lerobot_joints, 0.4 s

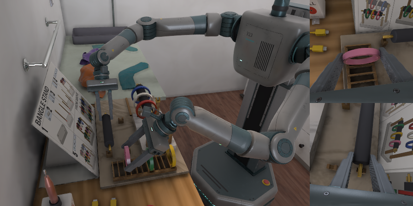R joints 86 33 -99 61 -57 55 -57, 808 -177 68, 18 57 -80, 95 -31 0, 35. L joints 56 17 -40 81 -138 76 22, 836 87 87, 55 -33 -77, -32 -93 17, 79. Torso joints 657. Base. Camera 1072 590 682, -46 -69 -56, -85 53 4
{"right_j1.pos": 86.2, "right_j2.pos": 33.2, "right_j3.pos": -98.6, "right_j4.pos": 60.6, "right_j5.pos": -57.1, "right_j6.pos": 55.1, "right_j7.pos": -56.7, "right_grip.pos": 27, "left_j1.pos": 56.0, "left_j2.pos": 17.4, "left_j3.pos": -39.8, "left_j4.pos": 81.0, "left_j5.pos": -137.6, "left_j6.pos": 76.1, "left_j7.pos": 22.1, "left_grip.pos": 62, "t1.pos": 656.7, "forward.pos": 0.0, "left.pos": 0.0, "turn_left.pos": 0.0}

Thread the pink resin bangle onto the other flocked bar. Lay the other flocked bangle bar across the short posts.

{"right_j1.pos": 95.6, "right_j2.pos": 40.1, "right_j3.pos": -99.2, "right_j4.pos": 76.5, "right_j5.pos": -59.6, "right_j6.pos": 56.8, "right_j7.pos": -44.5, "right_grip.pos": 0, "left_j1.pos": 59.0, "left_j2.pos": 23.1, "left_j3.pos": -37.8, "left_j4.pos": 82.0, "left_j5.pos": -122.0, "left_j6.pos": 78.2, "left_j7.pos": 3.9, "left_grip.pos": 54, "t1.pos": 656.8, "forward.pos": 0.0, "left.pos": 0.0, "turn_left.pos": 0.0}
